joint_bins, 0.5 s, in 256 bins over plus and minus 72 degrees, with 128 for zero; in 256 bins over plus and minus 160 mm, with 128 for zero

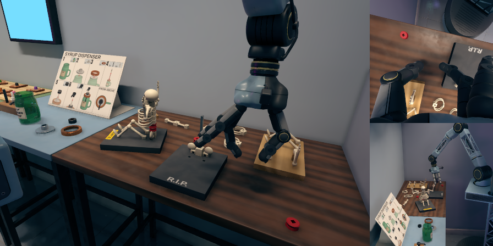R joints 37 36 20 110 -26 46 -115, 590 -245 123, -17 -6 -98, -42 91 1, 38, tips 0 -32 175, 30 120 161, 0 29 178, -30 125 157. Torso joints 569. Camera 135 -423 380, 70 60 -38, 66 -75 3

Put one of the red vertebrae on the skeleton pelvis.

146 134 123 128 136 107 130 62 128 128 128 128 126 130 128 128 128 128 128 128 128
